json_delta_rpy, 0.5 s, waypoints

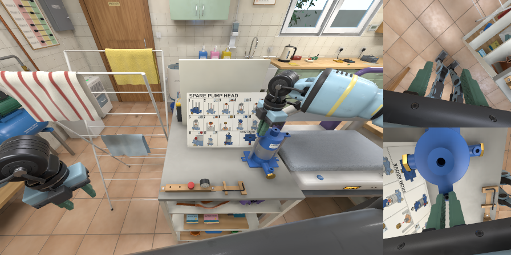R 471 -364 196, 0 0 -100, -100 2 0, 8. L 319 298 140, 0 -1 -100, 48 -88 1, 48. Base. Head -8 40. Camera 105 -12 566, 76 -11 -64, -15 -99 0

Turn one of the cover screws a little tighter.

{"right": {"position": {"x": -0.1, "y": -0.9, "z": -1.0}, "rotation": {"roll": 0.0, "pitch": 0.3, "yaw": -35.3}, "grip": 0.00}, "left": {"position": {"x": 0.1, "y": -0.5, "z": 0.6}, "rotation": {"roll": 0.0, "pitch": -0.1, "yaw": 0.0}}, "base": {"forward": 0.0, "left": 0.1, "turn_left": 0.0}}
